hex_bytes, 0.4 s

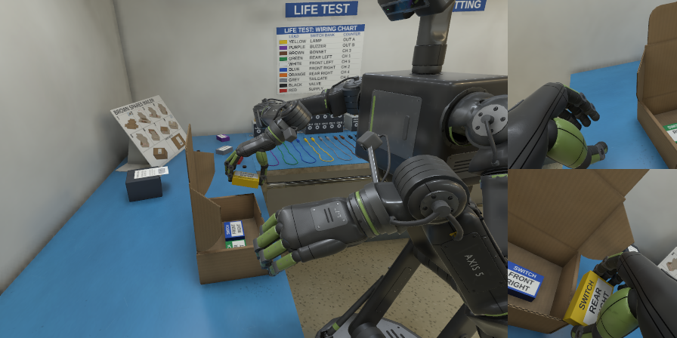R -35 338 761, -19 98 1, -98 -19 3, 70, tips 15 6 124, 21 90 125, 4 90 125, -12 90 121, -27 88 109. L 31 288 379, -35 84 42, 93 26 25, 30, tips 15 -24 124, 21 -70 126, 4 -69 125, -13 -69 121, -27 -72 109. Base. Camera 1365, -2 38 93, 100 4 0

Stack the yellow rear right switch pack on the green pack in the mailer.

D7E8668549538386706D78007D280580081B7F980C80A8018008008008008008007F47FD7FF800800800AEB800800800800800800800800800800800800800800800800800800
